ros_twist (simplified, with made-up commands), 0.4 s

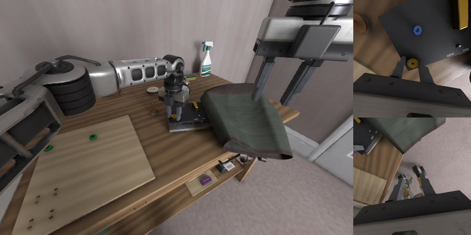R 346 -184 1061, 0 0 -100, -34 -94 0, 41. L 558 13 851, 0 0 -100, -48 -88 0, 34. Base. Head 0 38. Camera 126 0 1179, 79 0 -61, 0 -100 0

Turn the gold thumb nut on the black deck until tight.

right_twist: {linear: {x: 0.000, y: 0.000, z: 0.000}, angular: {x: 0.00, y: 0.00, z: 0.00}}
right_gripper: {position: 0.041}
left_twist: {linear: {x: 0.000, y: 0.000, z: 0.001}, angular: {x: 0.00, y: 0.00, z: 1.64}}
left_gripper: {position: 0.034}
cmd_vel: {linear: {x: 0.000, y: 0.000}, angular: {z: 0.000}}
head: {pan: 0.00, tilt: 0.00}
